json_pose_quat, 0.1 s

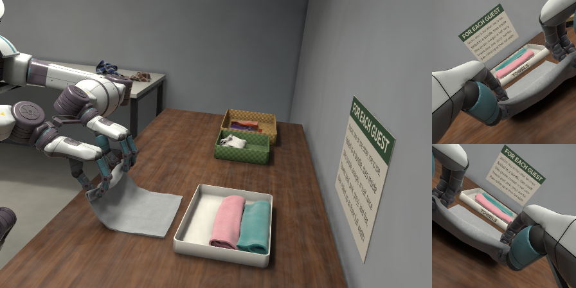R 741 -297 895, 32 -2 -95, 95 4 32, 1, tips 22 49 151, 30 72 154, 6 70 153. L 747 -119 894, 32 -2 -95, -94 10 -32, 0, tips 22 -50 152, 29 -71 154, 5 -68 154. Base. Camera 1151 -1237 1402, -10 94 -33, 99 14 9
{"right": {"position": [0.741, -0.297, 0.895], "rotation": [0.124, 0.684, 0.710, 0.108], "gripper": 0.001, "thumb": [0.022, 0.049, 0.151], "index": [0.030, 0.072, 0.154], "middle": [0.006, 0.070, 0.153]}, "left": {"position": [0.747, -0.119, 0.894], "rotation": [0.114, -0.660, 0.733, -0.114], "gripper": 0.000, "thumb": [0.022, -0.050, 0.152], "index": [0.029, -0.071, 0.154], "middle": [0.005, -0.068, 0.154]}, "base": [0.000, 0.000, 0.000]}

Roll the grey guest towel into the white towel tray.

{"right": {"position": [0.719, -0.297, 0.873], "rotation": [0.116, 0.686, 0.711, 0.104], "gripper": 0.000, "thumb": [0.023, 0.056, 0.149], "index": [0.030, 0.066, 0.151], "middle": [0.006, 0.068, 0.153]}, "left": {"position": [0.726, -0.119, 0.873], "rotation": [0.112, -0.661, 0.734, -0.109], "thumb": [0.022, -0.057, 0.149], "index": [0.029, -0.063, 0.151], "middle": [0.006, -0.066, 0.153]}}
